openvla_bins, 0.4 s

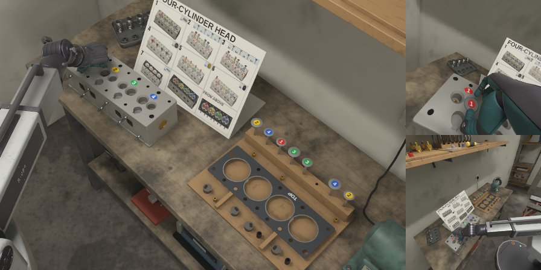R -345 -222 1589, -12 39 91, 71 -61 35, 12, tips 18 24 104, 18 70 105, 7 33 73, -7 29 67, -17 31 59. Base. Camera 1274, 0 -58 -81

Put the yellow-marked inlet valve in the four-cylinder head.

167 135 107 127 128 128 60 128 127 129 128 130 128 128 130 137 127 128 132 127 128 134 128 128 128
